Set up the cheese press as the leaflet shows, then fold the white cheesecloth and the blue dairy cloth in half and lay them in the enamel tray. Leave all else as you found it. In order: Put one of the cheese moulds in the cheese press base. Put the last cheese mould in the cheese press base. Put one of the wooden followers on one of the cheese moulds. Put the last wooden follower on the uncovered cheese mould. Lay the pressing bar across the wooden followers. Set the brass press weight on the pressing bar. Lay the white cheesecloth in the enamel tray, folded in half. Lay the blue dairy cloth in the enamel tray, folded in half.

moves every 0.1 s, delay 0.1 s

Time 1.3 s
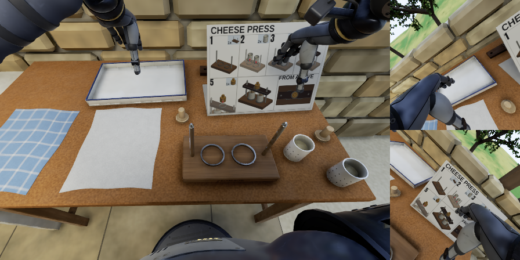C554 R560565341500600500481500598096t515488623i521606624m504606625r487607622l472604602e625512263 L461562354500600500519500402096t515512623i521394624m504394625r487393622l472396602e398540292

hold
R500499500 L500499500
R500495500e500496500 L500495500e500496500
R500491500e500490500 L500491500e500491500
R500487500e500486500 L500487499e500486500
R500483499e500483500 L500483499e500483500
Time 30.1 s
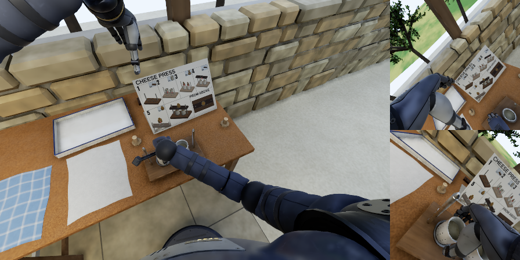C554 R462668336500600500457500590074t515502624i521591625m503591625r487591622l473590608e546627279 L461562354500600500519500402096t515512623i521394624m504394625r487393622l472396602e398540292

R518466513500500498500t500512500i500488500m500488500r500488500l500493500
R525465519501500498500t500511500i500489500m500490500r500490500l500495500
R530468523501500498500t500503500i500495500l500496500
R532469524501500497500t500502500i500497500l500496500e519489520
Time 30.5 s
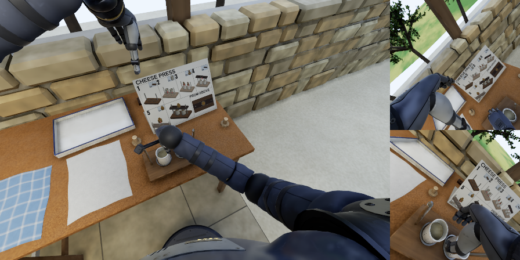C554 R469652341502600501457500590049t515515624i521578625m504578626r487579622l473582609e550624285 L461561354500600500519500402096t515512623i521394624m504394625r487393622l472396602e398539292

R532469524501500497500e525482527
R531469524501500497500t501507499i500495499m500497499e523482525
R531470524501500497500t500503500i500498500m500499500e516487516
R531469523501500497500t500501500i500501500
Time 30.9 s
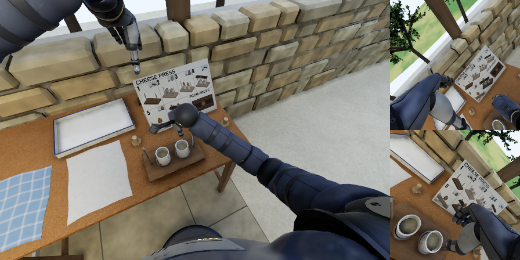C554 R484639352506600503457500590042t515518624i521574625m504575625r487576622l473578609e559618295 L461561354500600500519500402096t515512623i521394624m504394625r487393622l472396602e398540292

R532470523501500497500m500501500
R534477525501500498500t500499500
R536487527501500498500
R536504527502500497500
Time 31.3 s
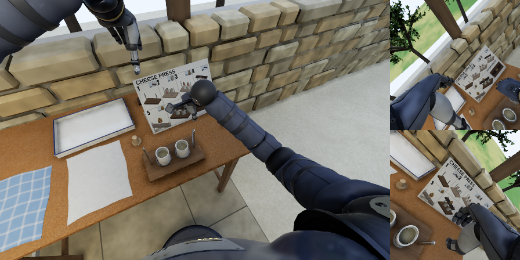C554 R496627362510599504457500590041t515519624i521575625m504575625r487576622l473578609e566612301 L461562354500600500519500402096t515512623i521394624m504394625r487393622l472396602e398540292

R534521526502500497500
R532531523501500497500
R529534521501500497500
R528535521502500497500
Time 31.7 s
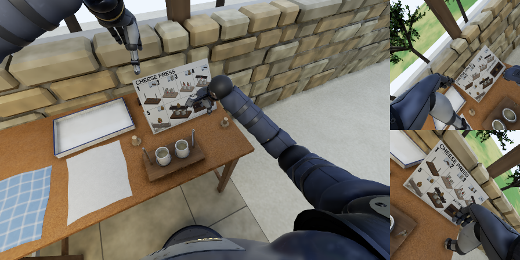C554 R512631373514599506457500590042t515519624i521575625m504575625r487576622l473578609e575611300 L461562354500600500519500402096t515512623i521394624m504394625r487393622l472396602e398540292

R528536521502500498500
R528536521502500498500
R529535521502500497500
R529534521
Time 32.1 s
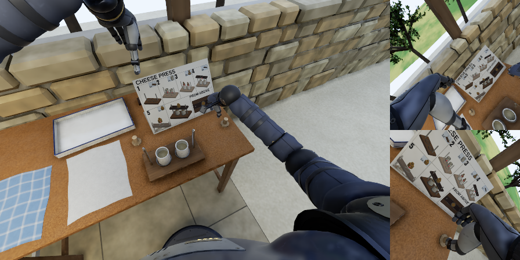C554 R526649384518598508457500590042t515519624i521575625m504575625r487576622l473578609e579611297 L461562354500600500519500402096t515512623i521394624m504394625r487393622l472396602e398540292

R527533520501500498500
R523528517502500498500
R518523513502500498500
R513516509
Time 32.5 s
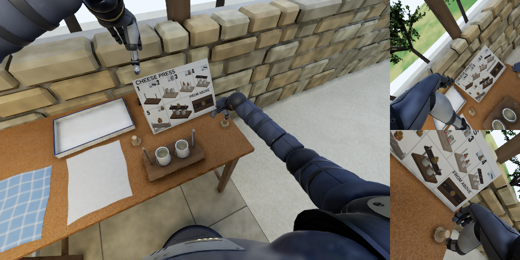C554 R538664393522597510457501590042t515519624i521575625m504575625r487576622l473578609e579611298 L461562354500600500519500402096t515512623i521394624m504394625r487393622l472396602e398540292

R508509506501500499500
R503504503
R501502501
hold
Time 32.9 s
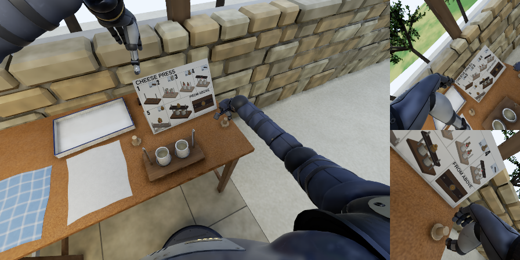C554 R542668396523597511457500590042t515519624i521575625m504575625r487576622l473578609e578610299 L461562354500600500519500402096t515512623i521394624m504394625r487393622l472396602e398540292

hold
hold
R500506499
R500513499
R500518499
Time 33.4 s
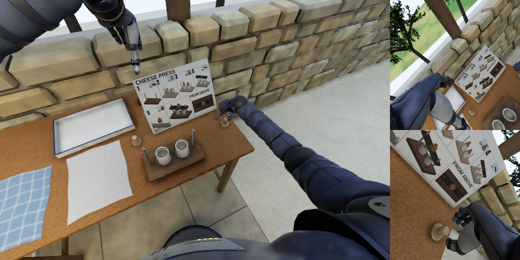C554 R543670396523597511457500590042t515519624i521575625m504575625r487576622l473578609e578611299 L461562354500600500519500402096t515512623i521394624m504394625r487393622l472396602e398540292

R500518499
R501515499
R501510500
R500505500
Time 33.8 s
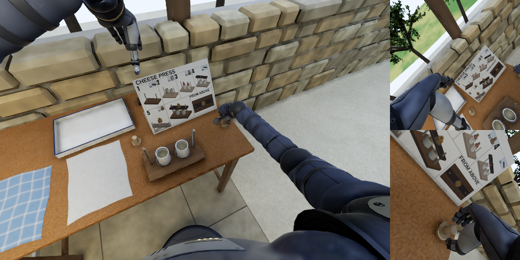C554 R543677396523597511457500590042t515519624i521575625m504575625r487576622l473578609e575612299 L461562354500600500519500402096t515512623i521394624m504394625r487393622l472396602e398540292

hold
hold
Rt500504500i500496500m500496500r500495500l500495500
Rt500512500i500488500m500488500r500488500l500488500
Ri500488500r500488500l500488500
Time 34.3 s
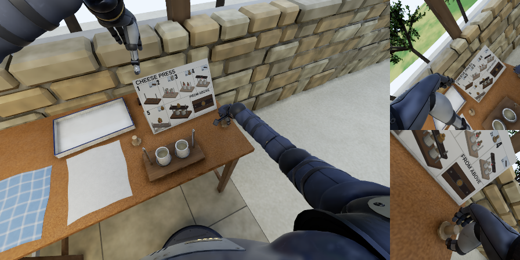C554 R543679396523597511457500590040t515519624i521574625m504574625r487575622l473577609e574612299 L461562354500600500519500402096t515512623i521394624m504394625r487393622l472396602e398540292

Rt500511500i500488500m500489500r500488500l500489500
Rt500502500i500498500m500499500r500494500l500495500
Rt501506498i500497499m500500499l500497500
Rt501512496i500495498m500499499
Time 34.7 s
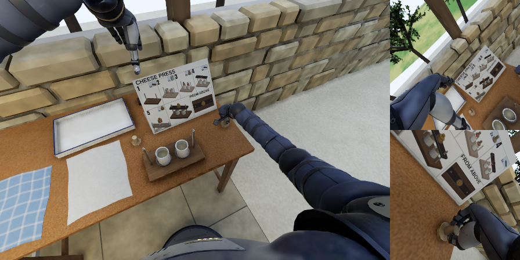C554 R543678396523597511457500590019t515529625i521563626m504563626r487561622l472563609e574612299 L461562354500600500519500402096t515512623i521394624m504394625r487393622l472396602e398540292

Rt501513496i500494498m500497499
Ri500492497m500495498r500497500l500498500
Rt501511497i499491497m500494498
hold
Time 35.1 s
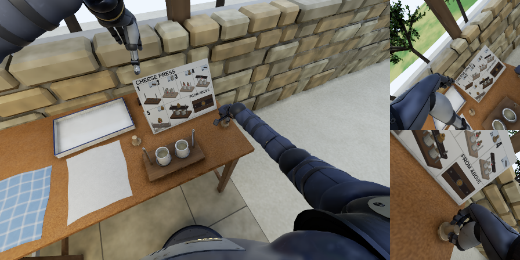C554 R543678396523597511457500590017t515532624i521563625m504564625r487560622l472561609e574612299 L461562354500600500519500402096t515512623i521394624m504394625r487393622l472396602e398540292

hold
R499490499
R495480498
R482477493500499500500
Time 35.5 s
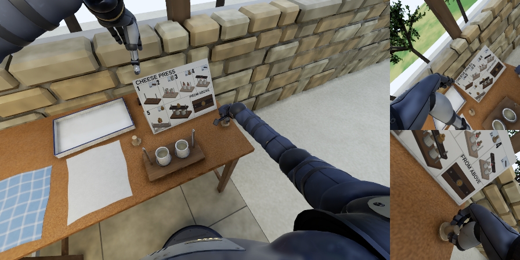C554 R543678396523597511457500590017t515531624i521563625m504563625r487557622l472560609e575612298 L461562354500600500519500402096t515512623i521394624m504394625r487393622l472396602e398540292

R467478487500498500500
R458480483500498500500e492504499
R454481482500498500500
R454482482500497500500
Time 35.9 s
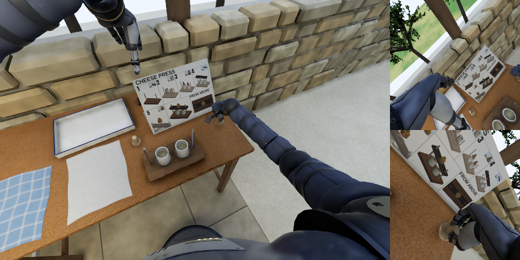C554 R530667391523597512455500589017t515531624i521563625m504563625r487557622l472560609e574613297 L461562354500600500519500402096t515512623i521394624m504394625r487393622l472396602e398540292

R454483482500497500500
R455483482500498500500
R455482482499498500500
R454482482499497500500
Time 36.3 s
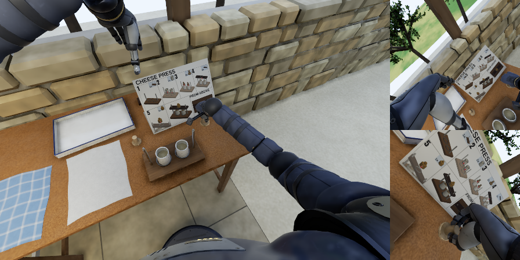C554 R512660384522597513452499588017t515531624i521563625m504563625r487557622l472560609e566615297 L461562354500600500519500402096t515512623i521394624m504394625r487393622l472396602e398540292

R454482483500497500500
R454482482500497500500
R455482480500497500500
R462484474500497500500e480500500
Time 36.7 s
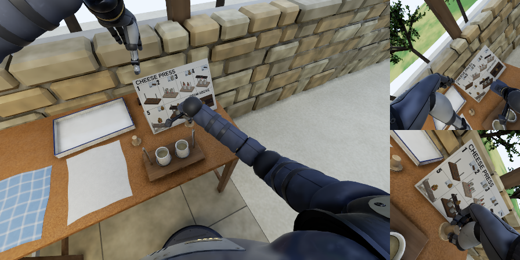C554 R489652375522597513448500585017t515531624i521563625m504563625r487557622l472560609e554615299 L461562354500600500519500402096t515512623i521394624m504394625r487393622l472396602e398540292

R472487466500497500500e489504495
R491494458500497500500e505511486
R508500455
R516504460500498500500
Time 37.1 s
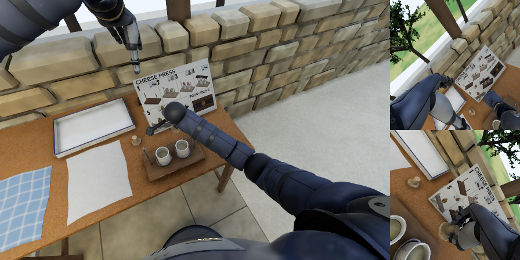C554 R478646360521597515444500583017t515531624i521563625m504563625r487557622l472560609e550617295 L461562354500600500519500402096t515512623i521394624m504394625r487393622l472396602e399539292

R516506468
R511509481499499500500
R504510492
R500507498
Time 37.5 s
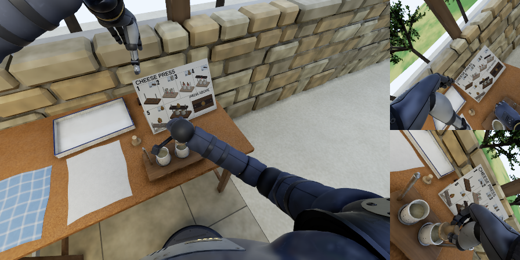C554 R483649347521597515442499582017t515531624i521563625m504563625r487557622l472560609e558623288 L461561354500600500519500402096t515512623i521394624m504394625r487393622l472396602e398540293

hold
hold
hold
Rt500512496i500493498
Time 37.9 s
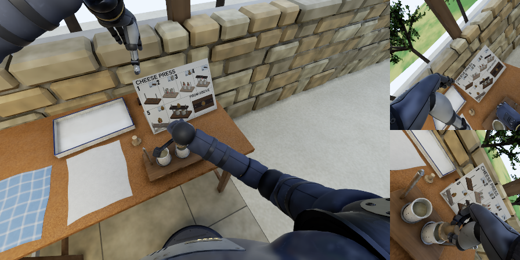C554 R484651346521597515442500581017t515531624i521563625m504563625r487557622l472560609e559623287 L461562354500600500519500402096t515512623i521394624m504394625r487393622l472396602e398540292

R500500500
hold
hold
R500504499
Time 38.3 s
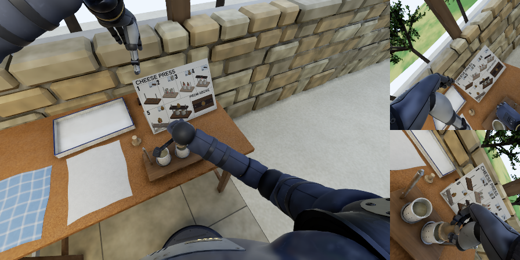C554 R483651346521597515442500581017t515532624i521563625m504563625r487557622l472560609e559623287 L461562354500600500519500402096t515512623i521394624m504394625r487393622l472396602e398540292

R501509498
R501511499
R501511500
R500511500
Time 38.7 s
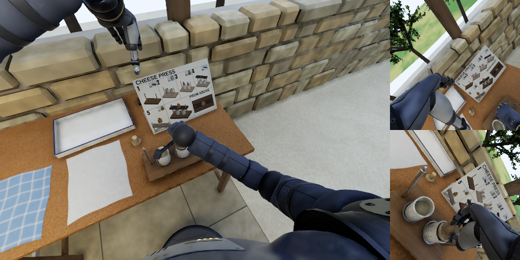C554 R484654346521597515442500581017t515532624i521563625m504563625r487557622l472560609e559624286 L461562354500600500519500402096t515512623i521394624m504394625r487393622l472396602e398540292

R500512499
R500511499
R500508500
R500504500
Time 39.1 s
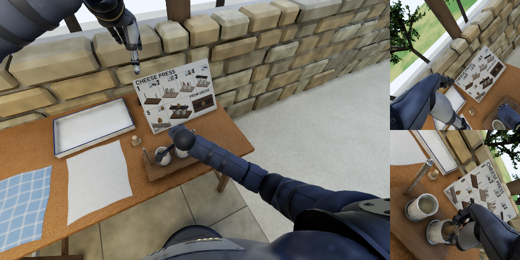C554 R484658345521597515442500581017t515532624i521563625m504563625r487557622l472560609e560625284 L461562354500600500519500402096t515512623i521394624m504394625r487393622l472396602e398540292

hold
hold
Rt500506499i500496499m501497499
Rt499500500i500499500m500499500
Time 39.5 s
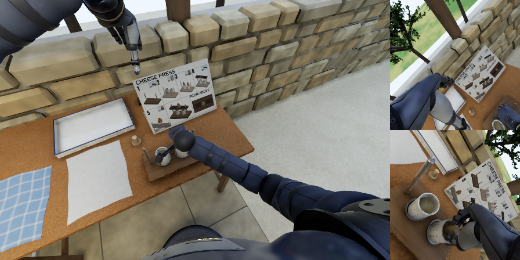C554 R484660346521597515442500581017t515532624i521562625m504563625r487557622l472560609e560625284 L461562354500600500519500402096t515512623i521394624m504394625r487393622l472396602e398540292

Rt500499500i500502500m500502500r500502500l500502500
Rt500498500i500503500m500503500r500503500l500503500
Rt500497500i500504500m500504500r500505500l500505500
Rt500493500i500507500m500507500r500511500l500510500
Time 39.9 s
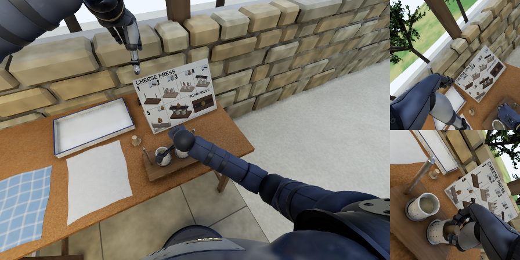C554 R484660345521597515442500581022t514529624i521565625m504566625r487560622l472562609e560625284 L461562354500600500519500402096t515512623i521394624m504394625r487393622l472396602e398540292

Rr500512500l500511500
Rt501495500i500504500r500509500l500509500
hold
hold
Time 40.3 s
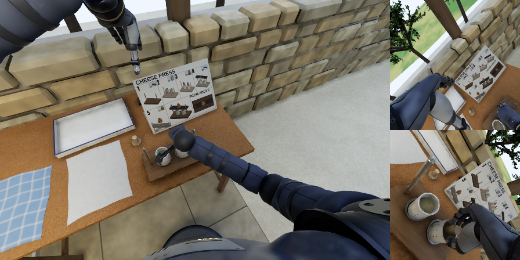C554 R484660345521597515442500581035t515522624i521571625m504572625r487572622l472574609e560625284 L461562354500600500519500402096t515512623i521394624m504394625r487393622l472396602e398540292

hold
Ri499501500
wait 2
R500491500 L497509501t500492501i500508501m500508500r500508500l500506503
R500480500 L493519502500500501500t500489501i500512501m500512500r500512500l500509505
R500468500 L489531503500501503500t500487501i500513501m500512500r500512500
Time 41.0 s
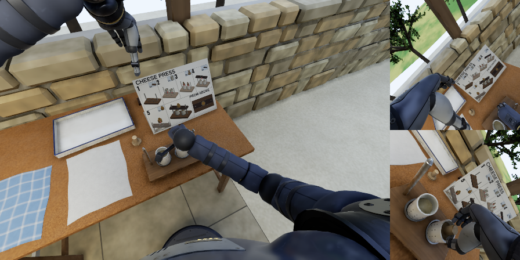C554 R484657346521597515442500582036t515521624i521572625m504572625r487573622l472575609e559625284 L460564355500600500519500402093t515507624i521400625m504398625r488398622l472399604e397540292

R502460501t500495500i500505500m500505500r500505500l500505500e499492515 L486540504500501503500t500488500i500511500m500512500r500512500l501506503
R510459505501498499500t500487500i500513500m500513500r500513500l500513500 L484545504499501503500t500488500i500511500m500512500r500512500l501509503
R521463510502496499500 L484546504499501503500t500488500i500510500m500512500r500512500l500510502
R533472515503495499500 L484547505500501503500t500488500i500511500m500512500r500512500l500512501e490520492
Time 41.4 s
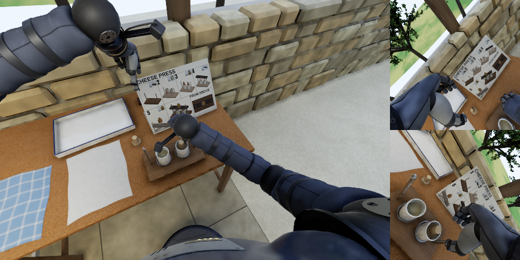C554 R487640347521596517440499580053t515513624i521581625m504581625r487581622l472585610e561622290 L453582356495600499517500401062t515492624i521415626m504415625r488414622l473411609e394549290

R540484518504494499500l501501500 L484547505500501504500t500487499i500506500m500503500r500505500l499505499e490520491
R540502519504493499500 L484546504500501504500t499500500i500502500m500502500r500502500l500496498e491520491
R537518518504493499500 L484547504500501503500t500497499i500504499m500503499r500502500l500501499e493518492
R533528515504494499500 L484547504499501503500t502477494i500516497m500510498l500504500
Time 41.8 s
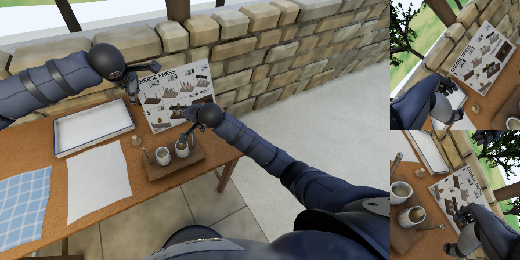C554 R503637355520595524433495574062t515508624i521585625m504585625r487585622l473588609e575617291 L446603358490599499515500401045t515482624i521423626m504421625r488422622l473416609e389558286

R528532513504494499500 L483547505499501503500t500499500i500501500m500502500l500502500
R523530511504495499500 L483547505500501503500l500502500
R519525508503496499500 L483547504500501503500
R513518506502497500500 L483546504500501503500
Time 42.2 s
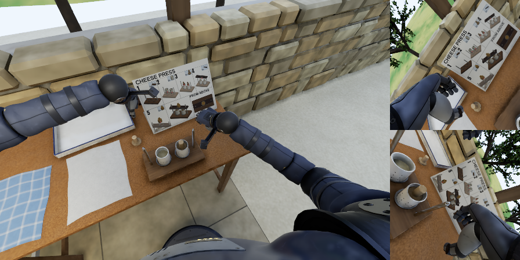C554 R515649361520593532427492568062t515508624i521585625m504585625r487585622l473588609e588616285 L438624360485599498514500401038t515479624i521426625m504425625r488424622l473421609e388567284

R508512503501498500500 L483547504500501503500e502516496
R504505502 L484547505500502504500e504515498
L484546505500502504500e506518498
L484546504500501503500e507519498
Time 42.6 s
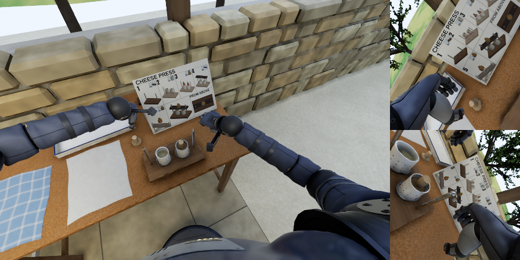C554 R518654363519592533425492566062t515508624i521585625m504585625r487585622l473588609e591616283 L431642362480598497512500401041t515481624i521425625m504425625r488424622l473422609e389575282

L485544504500501503500e509518499
L487538503500501503500e509516500
L489530503e508513500
L493522502501500501500e506510500
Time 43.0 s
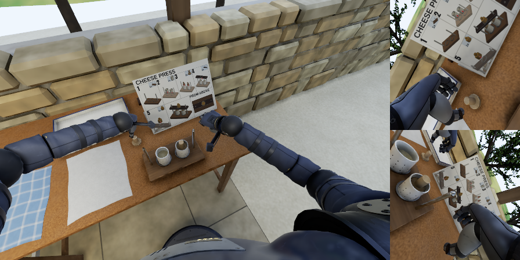C554 R518654363519592533425492566062t515508624i521585625m504585625r487585622l473588609e591615283 L424663364476597497510499401041t515481624i521425625m504424625r488424622l473422609e393583282

L495513501501500501500
L498506500
L499502500
L500500500
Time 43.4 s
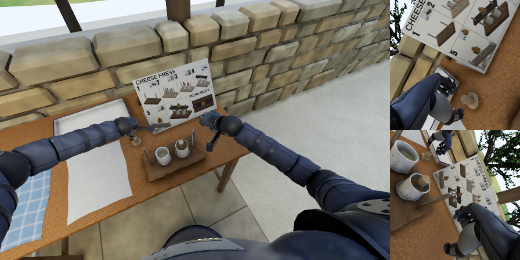C554 R518654363519592533425492566062t515508624i521585625m504585625r487585622l473588609e591616283 L422669365475597498510500400041t515481624i521425625m504424625r488424622l473422609e395586282

hold
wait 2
L500506500
L500513500499500501500
L501518500
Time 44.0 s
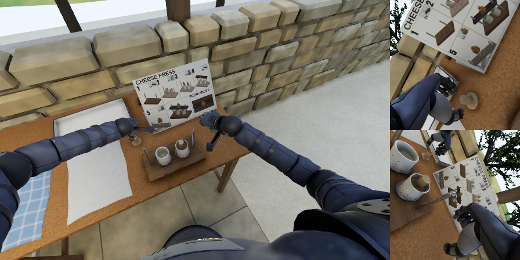C554 R518654363519592533425492566062t515508624i521585625m504585625r487585622l473588609e591616283 L422670365475597498510500401041t515481624i521425625m504424625r488424622l473422609e395587282

L501518501
L501515500
L500510500
hold
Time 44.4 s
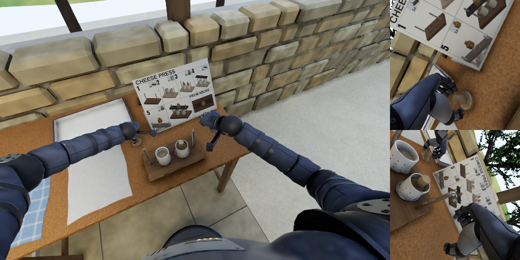C554 R518654363519592533425492566062t515508624i521585625m504585625r487585622l473588609e591616283 L422678365474596497510499401041t515481624i521425625m504424625r488424622l473422609e399590282

L500501500
hold
Lt500492500i500509500m500508500r500509500l500508500
Lt500488500i500512500m500512500r500512500l500512500
Lt500489500i500513500m500512500r500512500l500511500
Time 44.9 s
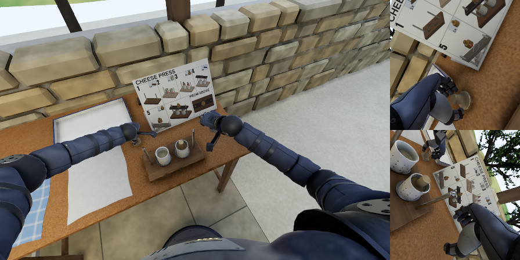C554 R518654363519592533425492566062t515508624i521585625m504585625r487585622l473588609e591616283 L423678365474596497510499401038t515480624i521427626m504426625r488426622l473424609e400591282

Lt500491500i500506500r500506500l500507500
Lt500502500i500503500m500505500r500505500l500505500
Lt501497499i500503499m500501499r500505500l500505500
Lt501491497i500506498m500502499l500504500
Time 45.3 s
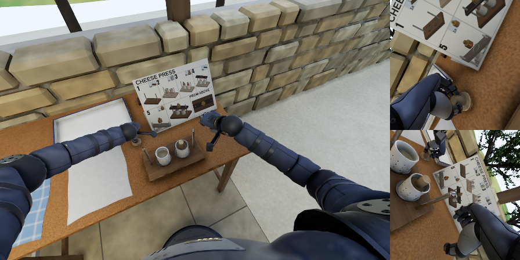C554 R518654363519592533425492566062t515508624i521585625m504585625r487585622l473588609e591616283 L423678365474596497510500400019t515471625i521437626m504437626r488438622l472436609e400591282

Lt501489497i500504498m500500499
Lm500501499
Lt501490498i499506499m500504499r500502500l500502500
hold
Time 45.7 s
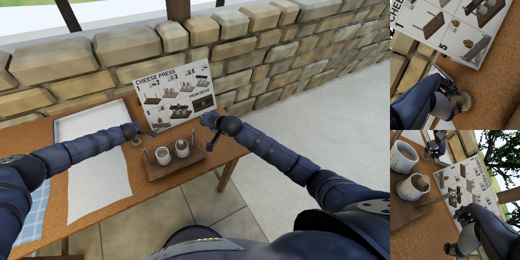C554 R518654363519592533425492566062t515508624i521585625m504585625r487585622l473588609e591616283 L422678365474596497510499401018t515470624i521438625m504436625r488442622l472440609e400591282

Li499508498
Lt501490497
R506500501501498500500 L500495500
R515500504501496500500 L500486499t501489497
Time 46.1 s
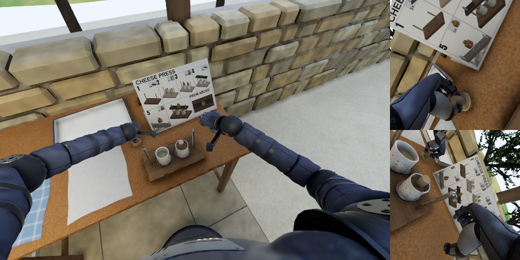C554 R518654363519592533425492566062t515508624i521585625m504585625r487585622l473588609e591616283 L422678365474596497510500400017t515470624i521438626m504437626r488444622l472442609e400591282

R527500508501493500500 L506476496500501500500i500507498
R539500513501489500500 L515469490500503500500e486484499
R546500515501486501500 L521465485500504500500t501488497e485482498
R548500515501486501500 L525464482500504500500m501504498e487483498
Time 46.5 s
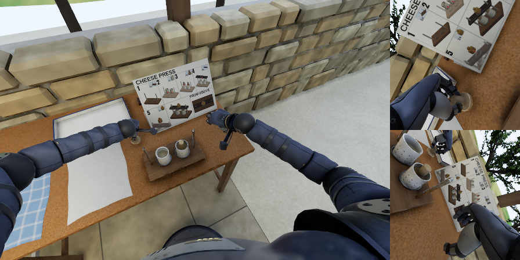C554 R527654366516592536420491559062t515508624i521585625m504585625r487585622l473588609e602608283 L425671364474597497509500400017t515470624i521438626m504437626r488444622l472442609e396587281

R546500514502487500500 L528465480499504500500t501487496i499508497m501505498
R539500513502489500500 L530468479499504500500
R529500510501492501500 L532473477500504500500
R519500506500494501500 L535480475500504500500
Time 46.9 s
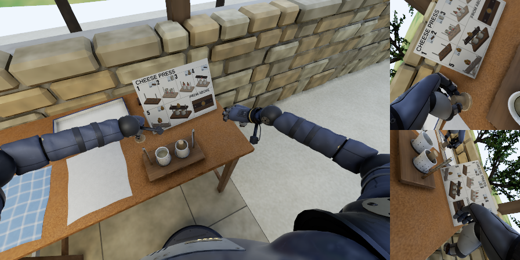C554 R547654372508591541409490541062t515508624i521585625m504585625r487585622l473588609e614593285 L436655355474596499502500400017t515469624i521438625m504437625r488444622l472442609e391581281

R511500503 L537488473499504500500
R504499501500499500500 L538495473499504500500e511504508
L535499475500504500500e513505509
L529501480500503500500
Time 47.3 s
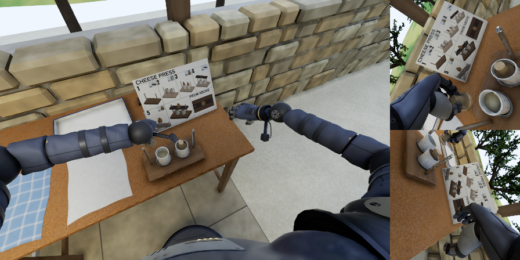C554 R554654375504591542407489534062t515508624i521585625m504585625r487585622l473588609e617590285 L454647343474596501495500400017t515469624i521438625m504437625r488444622l472442609e394581283

L520505485499502500500
L510508492
L504508497
hold
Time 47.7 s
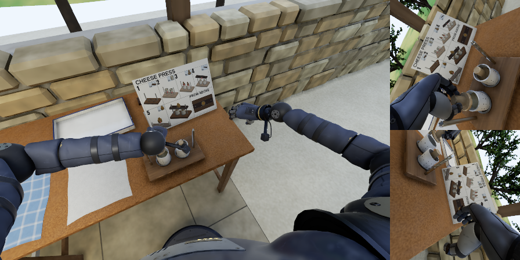C554 R554654375504591542407489534062t515508624i521585625m504585625r487585622l473588609e616590285 L463649336473596502492500400017t515469624i521438625m504437625r488444622l472442609e398584285

R500500500 L500501500
hold
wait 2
L502503501
L503506501
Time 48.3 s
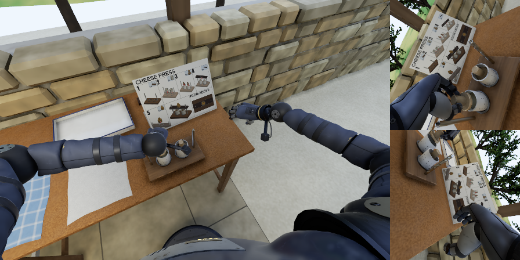C554 R554654375504591542407489534062t515508624i521585625m504585625r487585622l473588609e617590285 L463650336474596502492499400017t515469624i521438625m504437625r488444622l472442609e399585285

L503508501
L501508501
L500509500
L500509499
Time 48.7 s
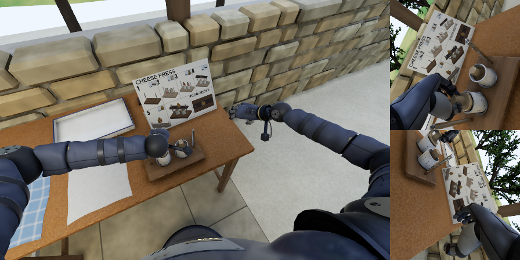C554 R554654375504591542407489534062t515508624i521585625m504585625r487585622l473588609e617590285 L464653337474596502492499400017t515469624i521438625m504437625r488444622l472442609e400587285

L500510499
L500510500
L500508500
L500506500
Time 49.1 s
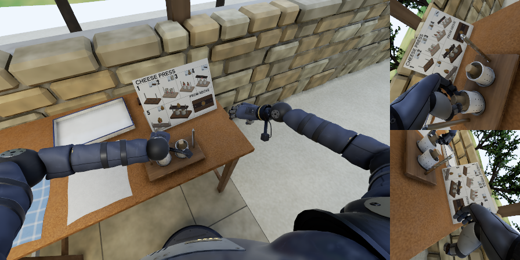C554 R554654375504591542407489534062t515508624i521585625m504585625r487585622l473588609e617590285 L464658337474596502492499400017t515469624i521438625m504437625r488444622l472442609e401589285

L500504500
hold
hold
Lt500494498i500504499m500503499
